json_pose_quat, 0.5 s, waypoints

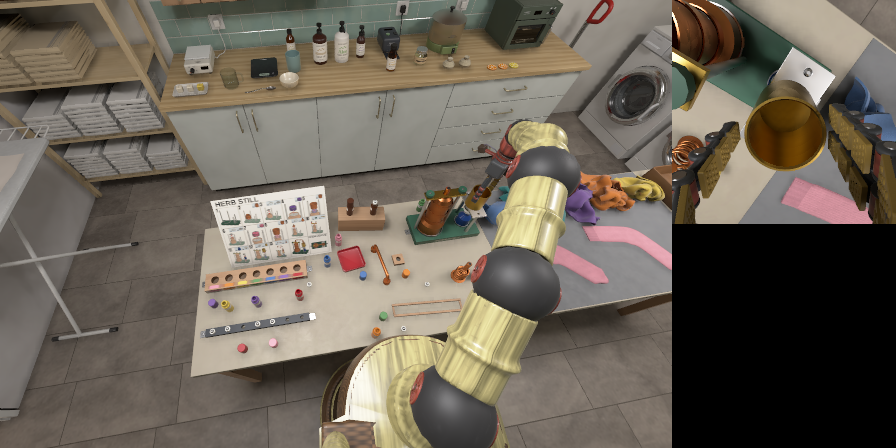R 715 -398 1040, -1 0 -100, 67 -74 0, 82. Base. Camera 51 183 1895, 53 -2 -85, -3 -100 0
{"arm": {"position": [0.715, -0.398, 1.040], "rotation": [0.001, -0.934, -0.358, 0.003], "gripper": 0.082}, "base": [0.000, 0.000, 0.000]}

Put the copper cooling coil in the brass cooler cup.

{"arm": {"position": [0.710, -0.397, 1.076], "rotation": [0.003, -0.935, -0.354, 0.005]}}
